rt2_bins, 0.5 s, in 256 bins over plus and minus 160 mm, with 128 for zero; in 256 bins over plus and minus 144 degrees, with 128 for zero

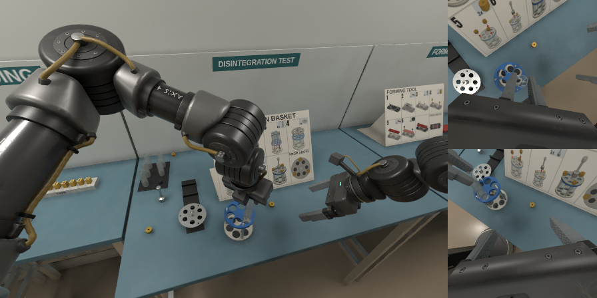R 495 -210 146, 28 55 -79, 89 -46 0, 110. L 476 -40 169, 36 -19 -92, -46 -89 0, 24. Base. Camera 137 7 584, 80 7 -59, 9 -100 0

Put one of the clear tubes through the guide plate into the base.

0 128 128 128 128 128 128 0 128 128 123 128 128 128 255 128 128 128
